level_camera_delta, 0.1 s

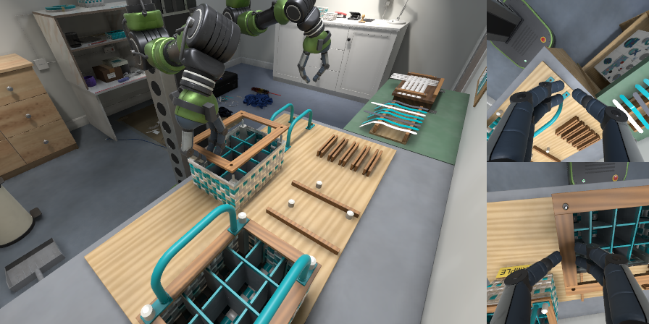R -88 318 419, 5 100 6, 63 -8 77, 16, tips 0 -17 144, 12 16 147, -12 17 146. L 239 313 855, 0 100 0, 100 0 3, 12, tips 0 15 145, 12 -14 147, -12 -14 146. Base. Camera 1273, -2 64 77, 100 3 0

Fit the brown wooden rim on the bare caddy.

R502511502501500500485t500523489i500477490m500480491 L500500500500500500501t500500500i500500500m500500500 B500500500
